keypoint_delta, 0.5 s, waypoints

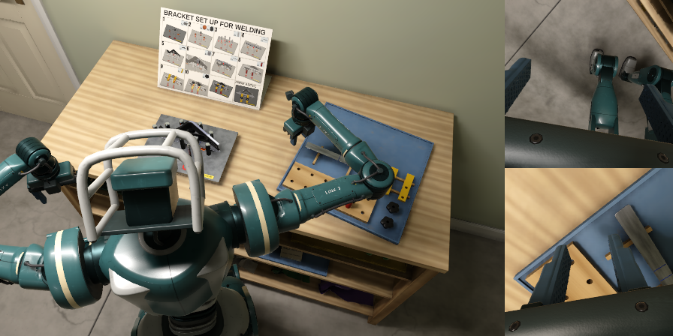R 167 1084 821, 3 99 11, 79 -9 61, 39. L -531 1044 581, 0 100 0, 96 0 29, 110. Base. Camera 1200, 1 84 54, 100 -1 0

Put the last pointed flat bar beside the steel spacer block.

R638514501510498463478506493 L500500500 B500500500
